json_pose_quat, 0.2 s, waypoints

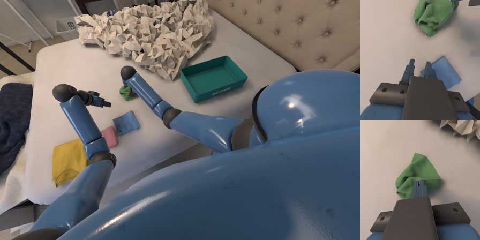R 767 -19 99, 60 1 -80, -15 -98 -13, 2. L 657 169 116, 33 -29 -90, -66 -75 0, 29. Base. Camera 88 -29 691, 42 -22 -88, -45 -89 0
{"right": {"position": [0.767, -0.019, 0.099], "rotation": [0.038, -0.943, 0.094, -0.316], "gripper": 0.002}, "left": {"position": [0.657, 0.169, 0.116], "rotation": [0.079, 0.911, -0.347, 0.210], "gripper": 0.029}, "base": [0.000, 0.000, 0.000]}

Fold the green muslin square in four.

{"right": {"position": [0.760, -0.034, 0.111], "rotation": [0.052, -0.937, 0.145, -0.312], "gripper": 0.000}, "left": {"position": [0.656, 0.169, 0.116]}}
